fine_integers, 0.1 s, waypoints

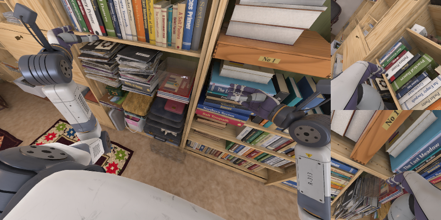R 523 -68 1161, 10 99 -9, 94 -12 -31, 96, tips 15 -12 123, 21 106 124, 4 106 125, -13 107 122, -28 104 102. L 454 481 1302, 100 -2 -9, -3 -100 -8, 96, tips 15 12 123, 21 -105 124, 4 -106 125, -13 -107 122, -28 -104 102. Head 22 50. Camera 121 29 1457, 59 24 -77, 38 -93 0
52280,-6808,116076,-14815,-9611,-10088,9600,1492,-1200,12307,2112,10562,12425,393,10631,12533,-1256,10666,12164,-2815,10434,10224,45368,48090,130174,-22892,1176,-20851,9600,1503,1164,12318,2110,-10509,12441,396,-10602,12530,-1257,-10666,12155,-2806,-10381,10250,3870,8743

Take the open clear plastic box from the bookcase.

52283,-6808,116075,-14815,-9610,-10087,9600,1492,-1200,12307,2112,10562,12425,393,10631,12533,-1256,10666,12164,-2815,10434,10224,45440,47879,130063,-22944,1547,-20771,7840,1503,-36,12418,2110,-9109,12541,396,-9417,12531,-1257,-9492,12153,-2816,-9536,10723,3939,8761
